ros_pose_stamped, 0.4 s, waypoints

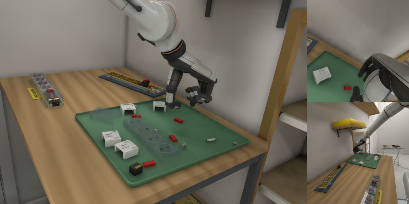R 689 -217 54, 0 2 -100, 100 -8 0, 18, tips 24 39 155, 24 94 156, 9 62 105, -14 57 94, -30 55 84. Camera 207 -762 365, 51 77 -38, 85 -53 8
pose: {position: {x: 0.6892, y: -0.2172, z: 0.0537}, orientation: {x: -0.734, y: -0.680, z: -0.008, w: 0.006}}
gripper: {position: 0.0179}
thumb: {thumb_x: 0.0240, thumb_y: 0.0388, thumb_z: 0.1547}
index: {index_x: 0.0245, index_y: 0.0941, index_z: 0.1563}
middle: {middle_x: 0.0092, middle_y: 0.0620, middle_z: 0.1050}
ring: {ring_x: -0.0139, ring_y: 0.0569, ring_z: 0.0936}
little: {little_x: -0.0300, little_y: 0.0552, little_z: 0.0845}

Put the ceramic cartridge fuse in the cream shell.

pose: {position: {x: 0.6894, y: -0.3549, z: 0.0382}, orientation: {x: -0.764, y: -0.645, z: 0.000, w: 0.003}}
gripper: {position: 0.0177}
thumb: {thumb_x: 0.0240, thumb_y: 0.0389, thumb_z: 0.1554}
index: {index_x: 0.0236, index_y: 0.0939, index_z: 0.1568}
middle: {middle_x: 0.0092, middle_y: 0.0620, middle_z: 0.1051}
ring: {ring_x: -0.0139, ring_y: 0.0562, ring_z: 0.0935}
little: {little_x: -0.0302, little_y: 0.0553, little_z: 0.0840}
